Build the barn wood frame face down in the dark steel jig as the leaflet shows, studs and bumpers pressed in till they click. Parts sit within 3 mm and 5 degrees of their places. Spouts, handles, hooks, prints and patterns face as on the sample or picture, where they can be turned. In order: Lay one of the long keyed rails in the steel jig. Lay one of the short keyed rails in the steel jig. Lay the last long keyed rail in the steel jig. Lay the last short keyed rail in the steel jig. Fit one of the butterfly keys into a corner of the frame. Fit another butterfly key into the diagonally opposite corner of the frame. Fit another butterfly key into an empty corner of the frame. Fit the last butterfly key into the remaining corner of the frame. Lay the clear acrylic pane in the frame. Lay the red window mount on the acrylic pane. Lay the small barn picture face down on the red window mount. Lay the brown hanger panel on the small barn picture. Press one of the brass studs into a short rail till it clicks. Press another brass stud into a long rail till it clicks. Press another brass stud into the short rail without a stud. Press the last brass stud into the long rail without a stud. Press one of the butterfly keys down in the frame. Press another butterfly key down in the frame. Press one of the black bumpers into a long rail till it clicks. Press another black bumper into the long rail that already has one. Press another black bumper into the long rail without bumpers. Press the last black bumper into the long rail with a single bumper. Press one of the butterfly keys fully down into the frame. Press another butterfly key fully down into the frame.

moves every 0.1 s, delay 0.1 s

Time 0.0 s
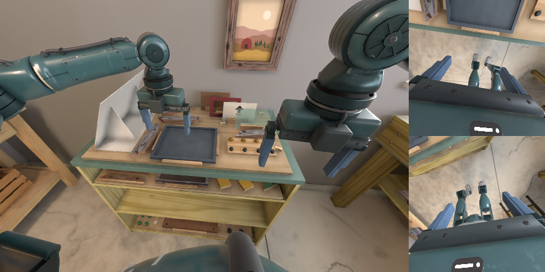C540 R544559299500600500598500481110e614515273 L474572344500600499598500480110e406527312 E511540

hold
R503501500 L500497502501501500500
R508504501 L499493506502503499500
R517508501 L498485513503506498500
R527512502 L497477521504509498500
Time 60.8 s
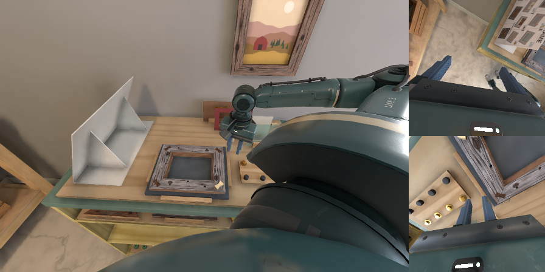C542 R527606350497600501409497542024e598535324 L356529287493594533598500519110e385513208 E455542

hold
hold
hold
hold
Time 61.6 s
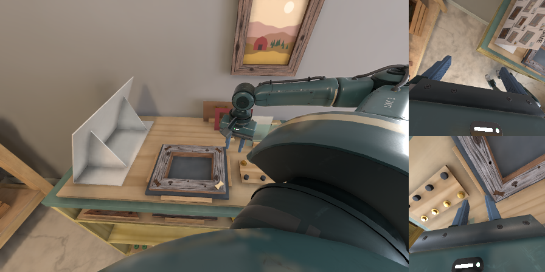C542 R528605353499600502407498536038e598535325 L356529287493594533598500519110e385513208 E455542

R504492543504481496500
R505491548505479495500
R506492544505480495500
R505493537504483496500
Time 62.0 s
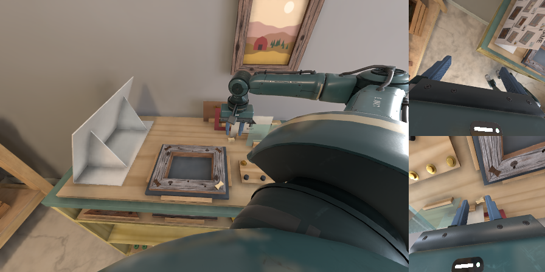C542 R529602372503600509400502508038e594537329 L356529287493594533598500519110e385513208 E455542

R503494526503487498500
R502496516502492499500
R501498508
R500500502501499500500
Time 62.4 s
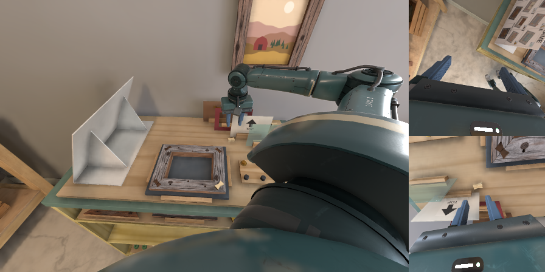C542 R531600382504599513401505491038e591538332 L356529287493594533598500519110e385513208 E455542

hold
hold
R500500500
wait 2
R500504500
R500510501
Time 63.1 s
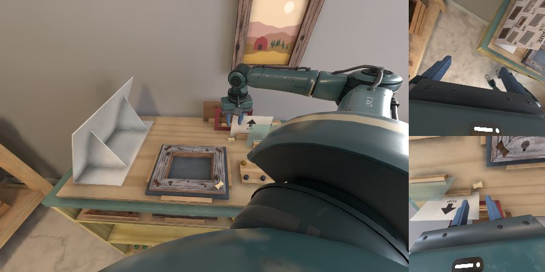C542 R531600382504599514401505491038e591538332 L356529287493594533598500519110e385513208 E455542

R500519501
R500527501
R500532501500501499500
R500532501
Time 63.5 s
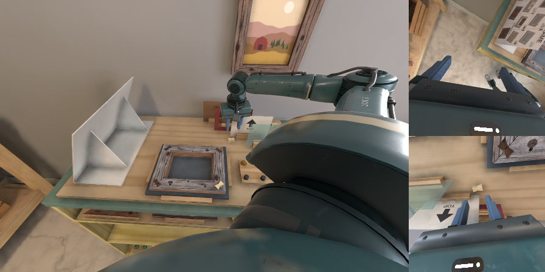C542 R531607383504599514401505491038e590539333 L356529287493594533598500519110e385513208 E455542

R500526501
R500520501
R500515501
R500510500
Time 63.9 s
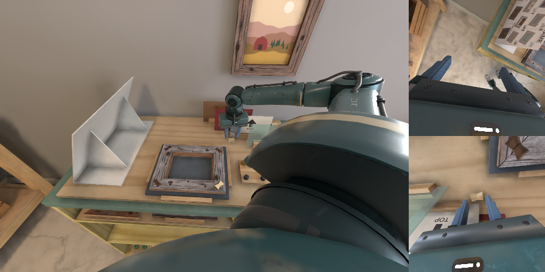C542 R531619383505599514401506492038e587542335 L356529287493594533598500519110e385513208 E455542

R501506500
hold
hold
R500499500500500500479
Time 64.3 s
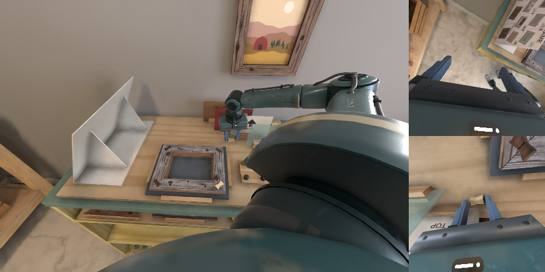C542 R531622384505599514401506492038e587542336 L356529287493594533598500519110e385513208 E455542

hold
hold
hold
hold
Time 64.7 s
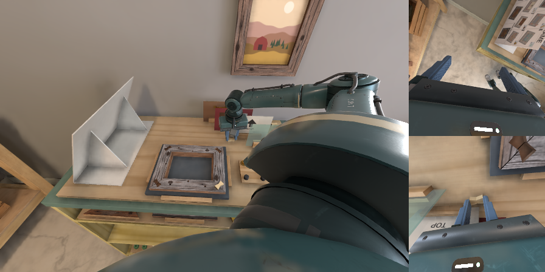C542 R531622384505599514401506492028e587542335 L356529287493594533598500519110e385513208 E455542

hold
R500495500
R499488500
R493479498500498501500
R484475496500496501500
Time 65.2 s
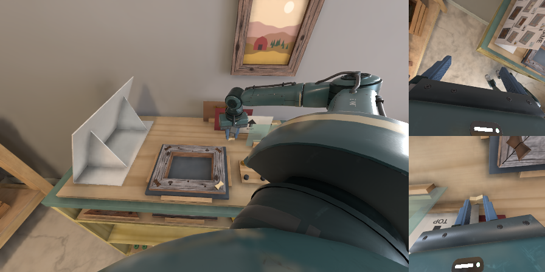C542 R530619383505599514401506492028e587542335 L356529287493594533598500519110e385513208 E455542

R469480492500492501500
R455489489499488501500
R450496488499487501500
R449500487499487501500e471509518
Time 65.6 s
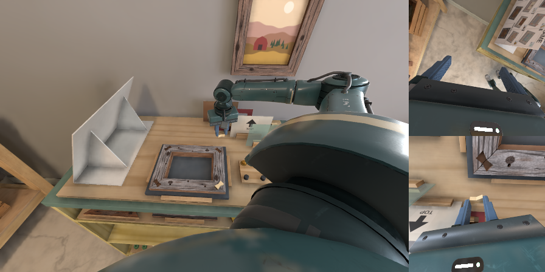C542 R515611380501599514403504478028e583543338 L356529287493594533598500519110e385513208 E455542

R449501486499486502500e469507517
R448500487500486502500
R449501487500487502500
R449501488499487502500
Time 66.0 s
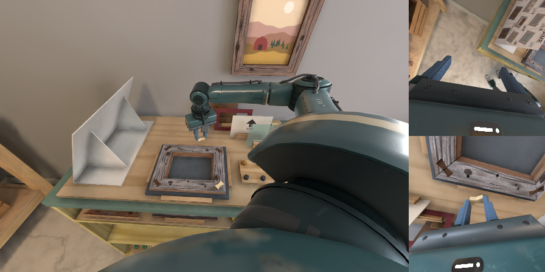C542 R493611373497599513409502458028e569547346 L356529287493594533598500519110e385513208 E455542

R448501487499486502500
R449501487500486501500
R455500489500488501500
R463500490499490501500
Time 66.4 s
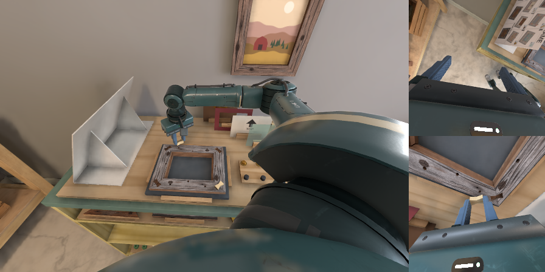C542 R471611368492599511420500440028e552552350 L356529287493594533598500519110e385513208 E455542

R474500493500493501500
R484500496500496501500
R493501498
hold
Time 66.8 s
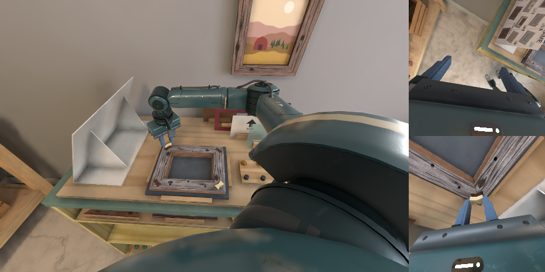C542 R461611365490599509426499433028e542554351 L356529287493594533598500519110e385513208 E455542

hold
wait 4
R500502500501501500500
R500505500503502500500
R500509499
